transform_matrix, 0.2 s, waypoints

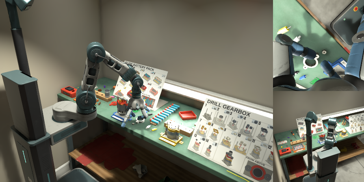R 353 -337 50, 1 -1 -100, 1 100 -1, 22, tips 0 -20 128, 125 0 138, 0 20 128, -124 0 138. Base. Camera -574 -1098 791, 70 58 -41, 64 -77 1
matrix: -1.000 0.010 0.010 0.353 0.010 1.000 -0.012 -0.337 -0.010 -0.012 -1.000 0.050; gripper: 0.022; thumb: 0.000 -0.020 0.128; index: 0.125 0.000 0.138; middle: 0.000 0.020 0.128; ring: -0.124 0.000 0.138
base: 0.000 0.000 0.000

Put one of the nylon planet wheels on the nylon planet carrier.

matrix: -0.983 -0.181 0.006 0.353 -0.181 0.983 -0.005 -0.315 -0.005 -0.006 -1.000 0.052; gripper: 0.021; thumb: 0.000 -0.021 0.128
